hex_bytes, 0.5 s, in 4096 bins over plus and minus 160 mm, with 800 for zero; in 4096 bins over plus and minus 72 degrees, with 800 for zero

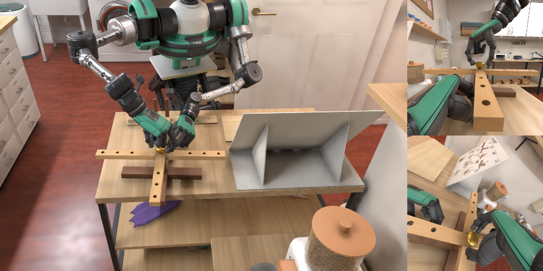R -116 633 775, -1 100 0, 97 1 -24, 40, tips 14 19 124, 24 74 125, 6 75 125, -10 40 65, -21 39 59. L -105 721 877, -55 63 -55, -33 44 83, 5, tips 16 -37 124, 24 -57 126, 6 -57 125, -10 -40 66, -22 -39 60. Base. Camera 757, 2 61 80, 100 -3 0

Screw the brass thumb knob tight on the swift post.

7FB8007F97F57F542593D800800800800800800800800800800800800800800800800800800800800800D6B7FE7F1805800800800800800800800800800800800800800800800
